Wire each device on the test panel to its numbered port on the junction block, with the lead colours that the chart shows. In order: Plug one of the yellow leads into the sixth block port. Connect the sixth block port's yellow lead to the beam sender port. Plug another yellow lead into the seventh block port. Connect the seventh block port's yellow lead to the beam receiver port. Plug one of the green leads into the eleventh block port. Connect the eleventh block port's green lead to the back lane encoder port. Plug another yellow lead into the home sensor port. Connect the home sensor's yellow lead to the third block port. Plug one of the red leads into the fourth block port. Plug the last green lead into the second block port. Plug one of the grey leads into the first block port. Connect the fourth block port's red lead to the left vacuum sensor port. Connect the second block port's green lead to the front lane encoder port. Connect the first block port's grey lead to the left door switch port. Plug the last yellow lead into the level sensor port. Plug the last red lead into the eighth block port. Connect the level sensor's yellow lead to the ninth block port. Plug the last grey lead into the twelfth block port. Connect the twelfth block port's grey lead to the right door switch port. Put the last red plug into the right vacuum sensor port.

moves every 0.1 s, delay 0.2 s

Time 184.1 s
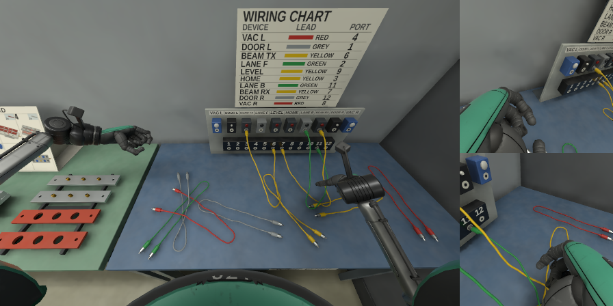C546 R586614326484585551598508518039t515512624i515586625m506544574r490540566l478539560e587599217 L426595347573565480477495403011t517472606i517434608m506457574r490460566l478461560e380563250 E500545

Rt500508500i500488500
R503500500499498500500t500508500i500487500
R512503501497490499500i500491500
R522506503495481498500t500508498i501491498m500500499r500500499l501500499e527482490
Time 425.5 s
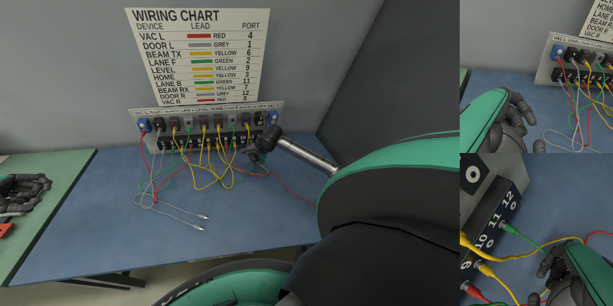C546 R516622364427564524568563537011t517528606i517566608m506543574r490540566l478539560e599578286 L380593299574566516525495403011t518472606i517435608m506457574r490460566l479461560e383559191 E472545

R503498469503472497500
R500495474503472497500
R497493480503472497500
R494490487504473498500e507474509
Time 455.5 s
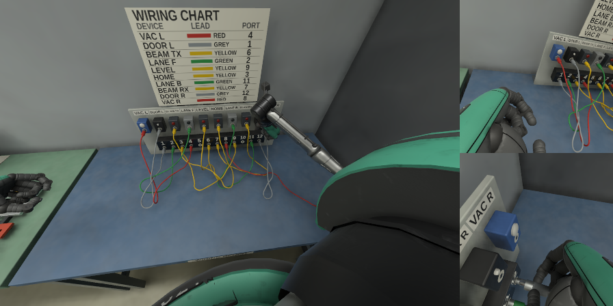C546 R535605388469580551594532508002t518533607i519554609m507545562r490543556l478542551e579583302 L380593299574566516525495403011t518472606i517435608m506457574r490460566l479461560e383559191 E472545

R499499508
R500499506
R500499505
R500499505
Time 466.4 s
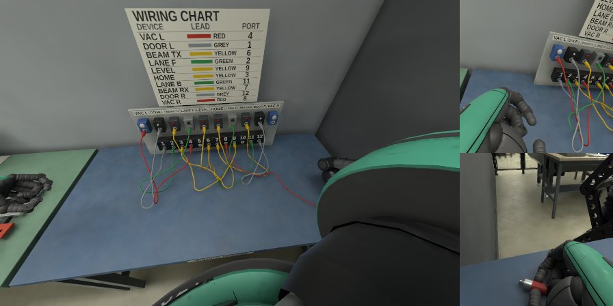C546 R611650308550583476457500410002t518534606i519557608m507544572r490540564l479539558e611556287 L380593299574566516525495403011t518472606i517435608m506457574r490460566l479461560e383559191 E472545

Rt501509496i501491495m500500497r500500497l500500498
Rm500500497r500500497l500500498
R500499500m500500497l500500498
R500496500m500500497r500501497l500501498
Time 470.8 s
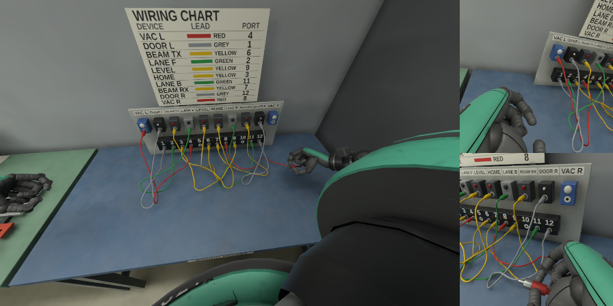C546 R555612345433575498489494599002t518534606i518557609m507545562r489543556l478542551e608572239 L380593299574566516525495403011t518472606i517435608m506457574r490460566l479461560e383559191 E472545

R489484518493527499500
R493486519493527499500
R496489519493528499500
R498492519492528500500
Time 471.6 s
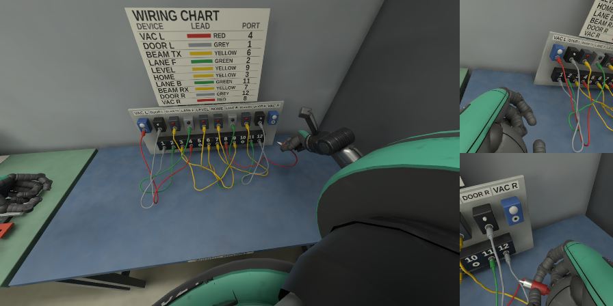C546 R550601361445578530561514578002t518534606i519557609m507545562r489543556l478542551e600586257 L380593299574566516525495403011t518472606i517435608m506457574r490460566l479461560e383559191 E472545

R502496519492526503500
R501497520493526503500e485502542
R500499520494524503500e484500540
R499503522495522503500
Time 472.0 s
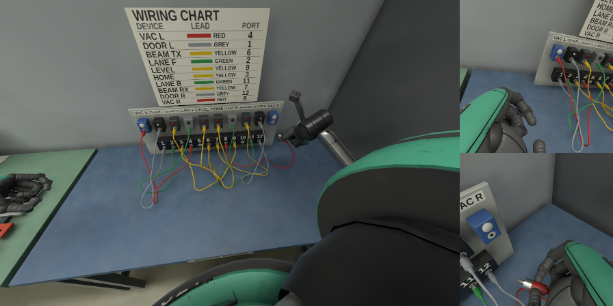C546 R551600369455580539585525547002t518534606i519557609m507545562r489543556l478542551e593589274 L380593299574566516525495403011t518472606i517435608m506457574r490460566l479461560e383559191 E472545

R498507523496520503500
R497510524498517502500t502517490i504483488
R497513524499514501500t502515492i503485490
R497510516500508500500i504484489
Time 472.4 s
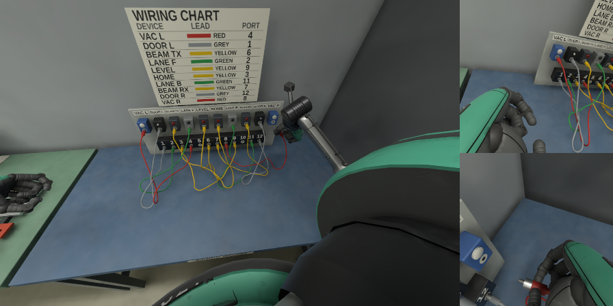C546 R551602379464581546593531517002t518534606i519557609m507545562r489543556l478542551e585589288 L380593299574566516525495403011t518472606i517435608m506457574r490460566l479461560e383559191 E472545

R499503506500503500500t502517490i504483488
R500500500
Rt502512494i503487492
Rt501508496i502491494l500500499
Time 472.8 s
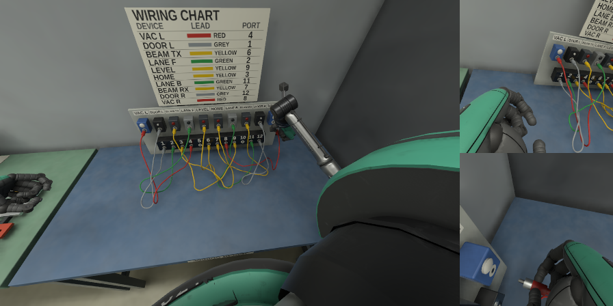C546 R550605385469581549595532507002t518534606i518557609m507545562r489543556l478542551e581590291 L380593299574566516525495403011t518472606i517435608m506457574r490460566l479461560e383559191 E472545

hold
R500500503
R500500510l500500501
R500499516500499500500
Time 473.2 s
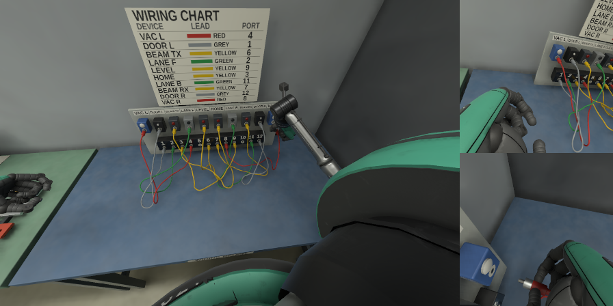C546 R550605385469581549595532507002t518534606i518557608m507545562r489543555l478542550e581590291 L380593299574566516525495403011t518472606i517435608m506457574r490460566l479461560e383559191 E472545

R500499518499499500500
R500499515
R499499511
R499499508
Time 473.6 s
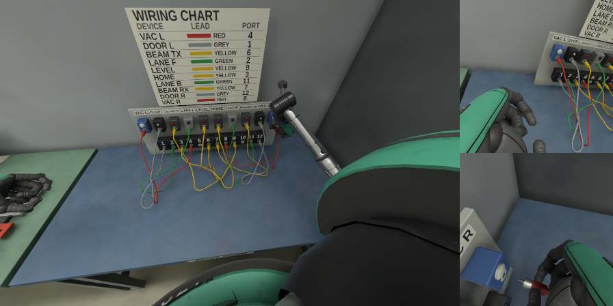C546 R550605391469582548594532508002t518534606i518557608m507545562r489543555l477542551e578588296 L380593299574566516525495403011t518472606i517435608m506457574r490460566l479461560e383559191 E472545

R499500506
R500500506e501496505
R500500505e501496504
R500499504
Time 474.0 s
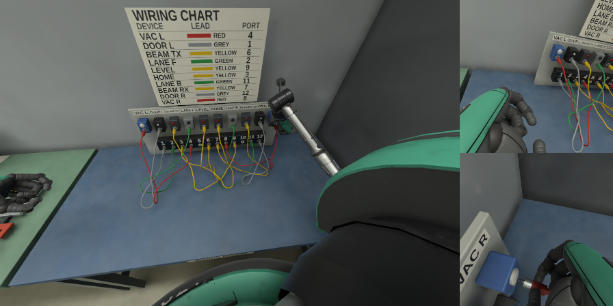C546 R550605395469582548595532508002t518534606i518557608m507545562r489543555l477542551e577587299 L380593299574566516525495403011t518472606i517435608m506457574r490460566l479461560e383559191 E472545

Rt501510495i502489493m500500501l501500500
Rt502512494i503488492
Rt502514493i503486491
Rt502516492i503485490
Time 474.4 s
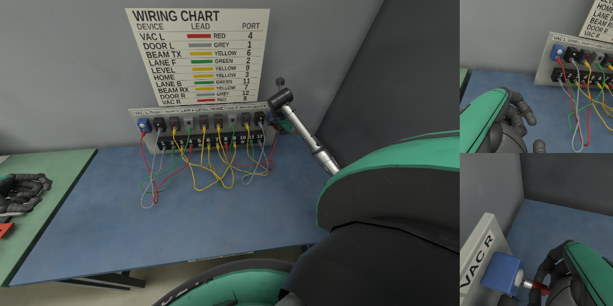C546 R550605396469582548595532508002t517534606i518557608m507545563r489543555l478542551e577586299 L380593299574566516525495403011t518472606i517435608m506457574r490460566l479461560e383559191 E472545

Rt502517490i504483488
Rt503518490i504482488
hold
R501498503
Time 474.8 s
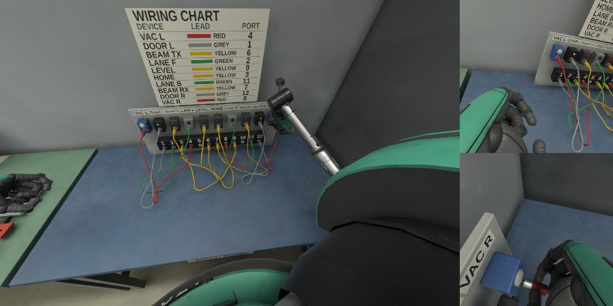C546 R550605396469582548594532508002t517534606i519557608m507545563r489543555l478542551e577586299 L380593299574566516525495403011t518472606i517435608m506457574r490460566l479461560e383559191 E472545

R501497505
R501496508
R500496509
R499497511
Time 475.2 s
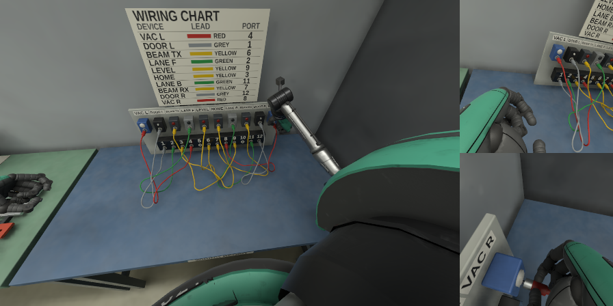C546 R550604397469582548595532508002t517534606i518557609m507545563r489543555l478542551e577586300 L380593299574566516525495403011t518472606i517435608m506457574r490460566l479461560e383559192 E472545

R498498511
R499498509
R499498506
R500498502
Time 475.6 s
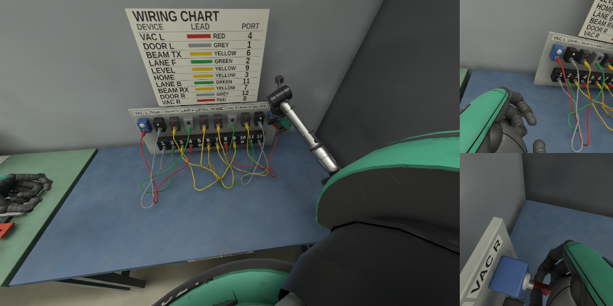C546 R549604399469582548595532508002t515535606i518557609m507545563r489543555l478542551e575585302 L380593299574566516525495403011t518472606i517435608m506457574r490460566l479461560e382559192 E472545

R501499499
R501499498
hold
hold
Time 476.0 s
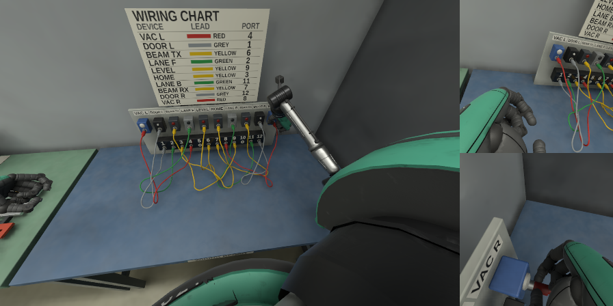C546 R550604398468582548594532508002t516534606i518557609m507545563r489543555l478542551e576586300 L380593299574566516525495403011t518472606i517435608m506457574r490460566l479461560e382559191 E472545

Rt504517490i504483487
Rt502508496i502491495
Rt499500500i500499500
Rt500499500i500501500
Rt500498500i500502500
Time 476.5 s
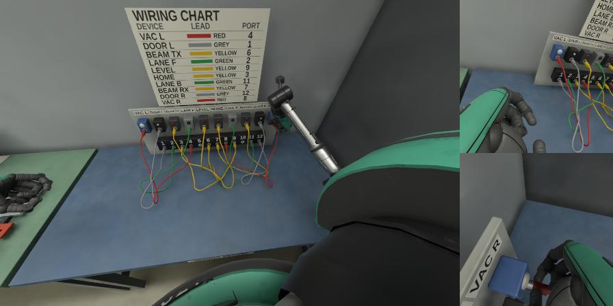C546 R550604398469582548595532508002t516534606i519557609m507545563r489543555l478542551e576586301 L380593299574566516525495403011t518472606i517435608m506457574r490460566l479461560e383559191 E472545

Rt500497500i499502499
Rt500496499i499503499
Rt500494501i499507499m500499505r500499502l500499501
Rt501497500m500498507r501498506l501498505
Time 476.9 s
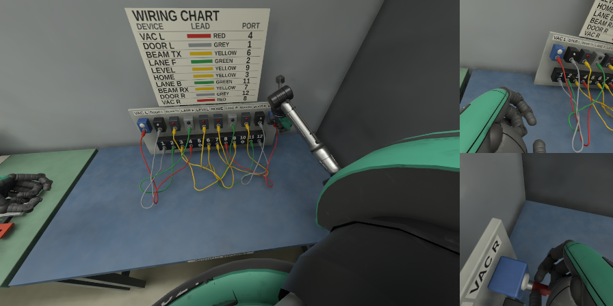C546 R550604398469582548595532508007t516531606i518560609m507545563r489543555l478542551e576586301 L380593299574566516525495403011t518472606i517435608m506457574r490460566l479461560e383559191 E472545

Rt501500500m500498507r500499504l501499504
Rm499500506r500499506l501499506
Rr500499505
Rt501500500r500499505l501499503
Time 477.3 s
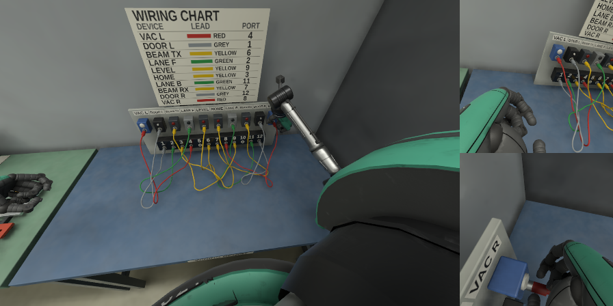C546 R550604398469582548595532508011t517528606i517566608m506543571r490541561l478540556e576586301 L380593299574566516525495403011t518472606i517435608m506457574r490460566l479461560e383559191 E472545

R501498500i500499499m500500501r500500502
R502494499r500500501l500500501
R505487494m500500501
R508480488
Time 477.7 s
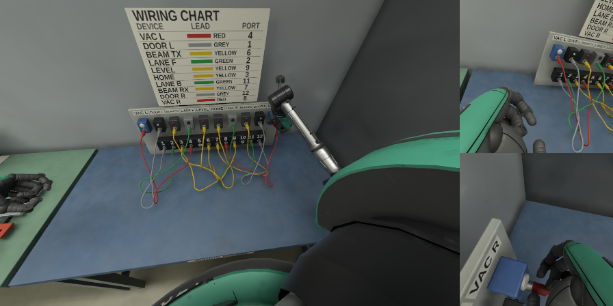C546 R550603398469582548595532508011t517528606i517566608m506543573r490540566l479539559e577586301 L380593299574566516525495403011t518472606i517435608m506457574r490460566l479461560e383559191 E472545

R509475480
R508473473500499499500
R494477469502495498500e514500488
R471485469504491497500e507504489
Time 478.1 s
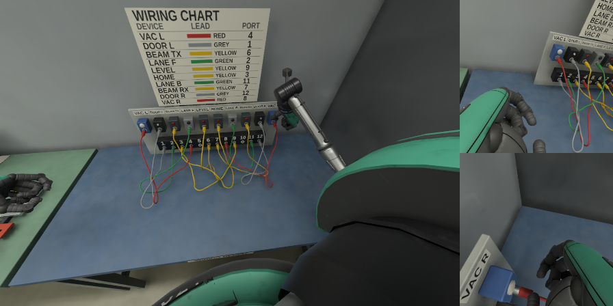C546 R554593390469582549595531508011t518528606i517566608m506543574r490540566l478539559e581585298 L380593299574566516525495403011t518472606i517435608m506457574r490460566l479461560e383559191 E472545

R453493470506487497500e500507491
R445497470507486497500e495508493
R444499470507486497500e494508495
R445499469507486497500e492507498
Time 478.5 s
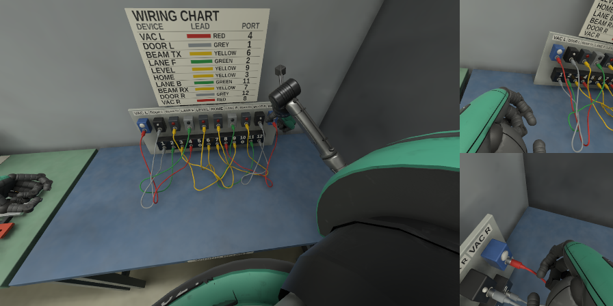C546 R537589377465579550593526526011t518528606i517566608m506543574r490540566l478539559e582587294 L380593299574566516525495403011t518472606i517435608m506457574r490460566l479461560e383559191 E472545

R445500469507486497500e490506500
R445499470508486498500e487506501
R445499470508486499500e484507502
R445500470508486499500e482508503
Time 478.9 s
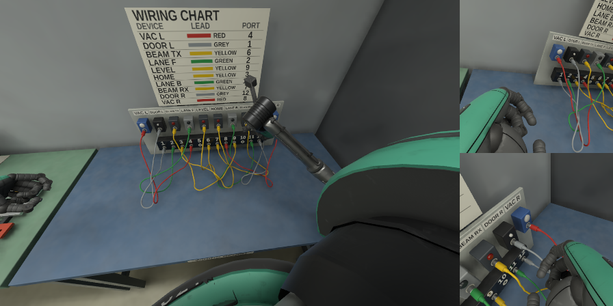C546 R514589364458575551587517546011t518528606i517566608m506543574r490540566l478539559e578590294 L379593299574566516525495403011t518472606i517435608m506457574r490460566l479461560e382559191 E472545

R445500470507486500500e479508503
R445499470508486500500e477507503
R446499470508486500500e475507503
R446500470508487501500e473507502
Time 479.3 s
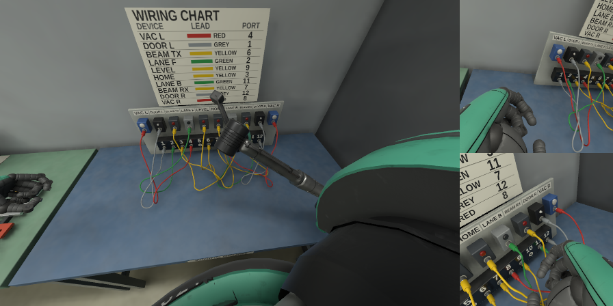C546 R491588351449570550577510564011t518528606i517566608m506543574r490540566l478539559e569593295 L380593299574566516525495403011t518472606i517435608m506457574r490460566l479461560e383559191 E472545

R459500477506490501500
R481500489
hold
hold
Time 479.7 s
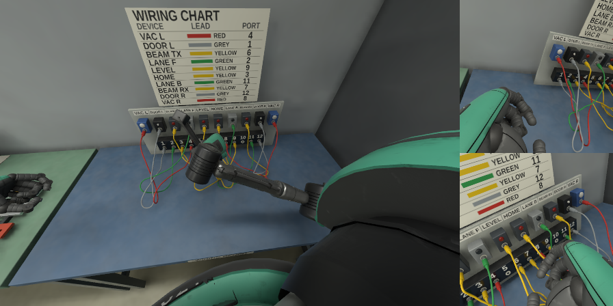C546 R474588342442565549567504574011t518528606i517566608m506543574r490540566l478539559e560595296 L380593299574566516525495403011t518472606i517435608m506457574r490460566l479461560e383559191 E472545

hold
R501500503498499500500
R503499517490495499500
R506499532482491499500
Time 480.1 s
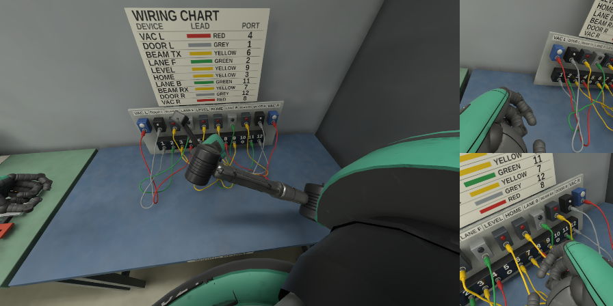C546 R475588342442566548567506574011t518528606i517566608m506543574r490540566l478539559e560595296 L379593299574566516525495403011t518472606i517435608m506457574r490460566l479461560e382559191 E472545

R509498540478489499500e500488517
R509498541477489498500e495485521
R509497541477490497500
R507498539477491496500
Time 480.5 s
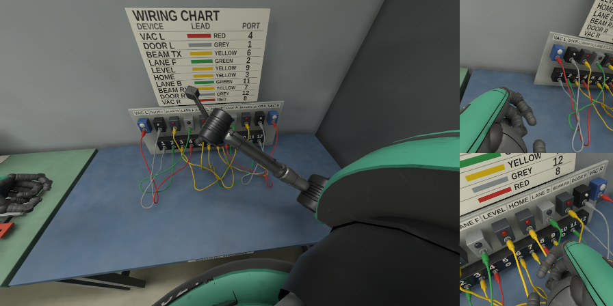C546 R477588356439577519557526578011t518528606i517566608m506543574r490540566l478539559e560591302 L380593299574566516525495403011t518472606i517435608m506457574r490460566l479461560e383559191 E472545

R507498539477492495500
R506498536479493495500
R504498523487496497500
hold
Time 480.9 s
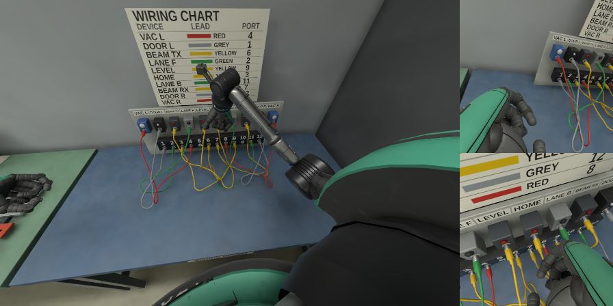C546 R480588371444582486550547573011t518528606i517566608m506543574r490540566l478539559e551581313 L380593299574566516525495403011t518472606i517435608m506457574r490460566l479461560e383559191 E472545

R501500500
hold
hold
hold
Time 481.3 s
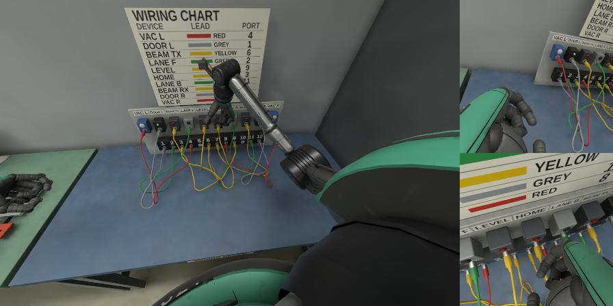C546 R481588373445582482550549572011t518528606i517566608m506543574r490540566l478539559e549580315 L380593299574566516525495403011t518472606i517435608m506457574r490460566l479461560e383559191 E472545

R514494489504501499500e517504496
R529487478507501498500e540501495
R538484473508501498500e556492495
R540485474508501498500e562481495
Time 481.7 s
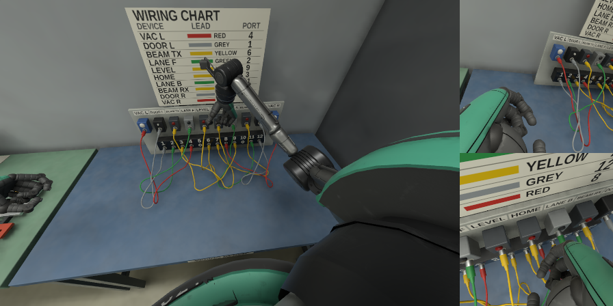C546 R486585369446583487551545574011t518528606i517566608m506543574r490540566l478539559e557580313 L380593299574566516525495403011t518472606i517435608m506457574r490460566l479461560e383559191 E472545

R542488478507501498500e566472492
R544492482506501499500e568466486
R547496487505500499500e563468477
R550498490504500499500e555475468
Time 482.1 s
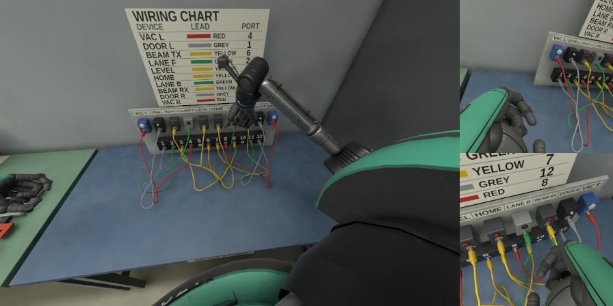C546 R503581360448585497553535577011t518528606i517566608m506543574r490540566l478539559e584570310 L380593299574566516525495403011t518472606i517435608m506457574r490460566l479461560e383559191 E472545

R548498492504500499500e544487463
R545499492505499499500e528506460
R546500492505499499500e519519456
R549501493504500499500e513524452
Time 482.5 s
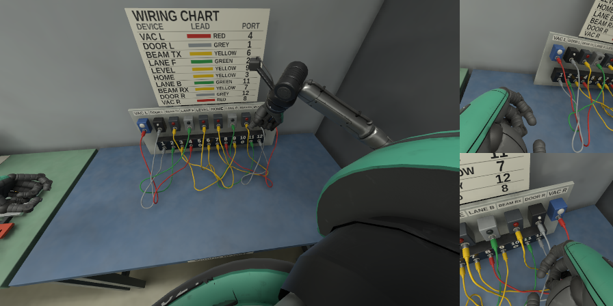C546 R523580357449586503553529580011t518528606i517566608m506543574r490540566l478539559e602565295 L379593299574566516525495403011t518472606i517435608m506457574r490460566l479461560e382559191 E472545

R551501493504501498500
R552501492505501498500
R553502492505501499500
R552501492505501499500
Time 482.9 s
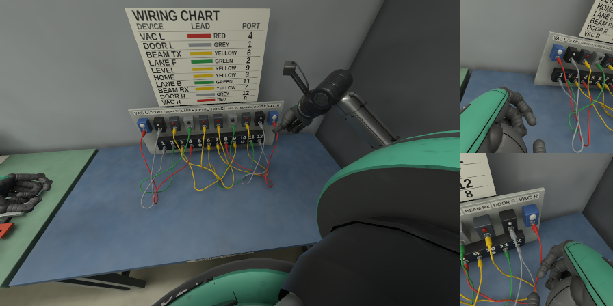C546 R544580354450586509554523581011t518528606i517566608m506543574r490540566l478539559e605576275 L379593299574566516525495403011t518472606i517435608m506457574r490460566l479461560e383559191 E472545

R537501494
R517501497501500499500
R503501500
hold
